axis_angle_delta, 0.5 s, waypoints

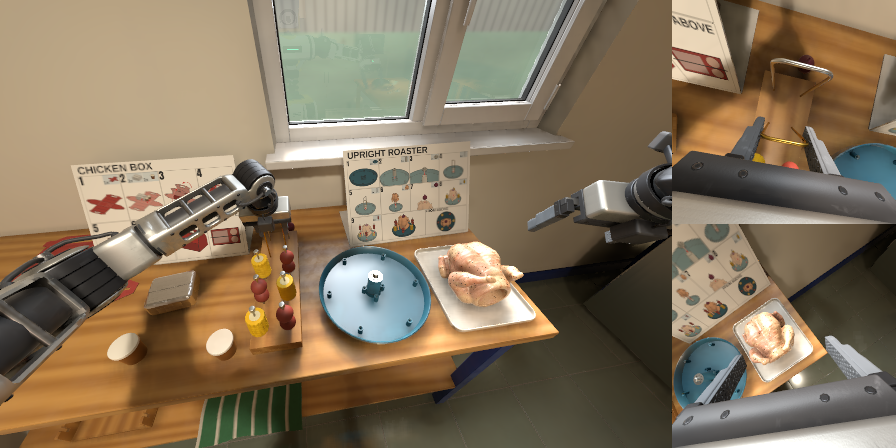R 464 -371 283, 49 -7 -87, -14 -99 0, 110. L 566 227 128, 31 9 -95, 26 -97 -1, 53. Base. Head 6 41. Camera 124 9 557, 75 8 -66, 11 -99 0

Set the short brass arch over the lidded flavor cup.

left position: 0.8 -1.1 6.4; rotation: -0.45 -0.89 0.07 0.1; gripper: 4.3
base: 0.0 0.0 0.0
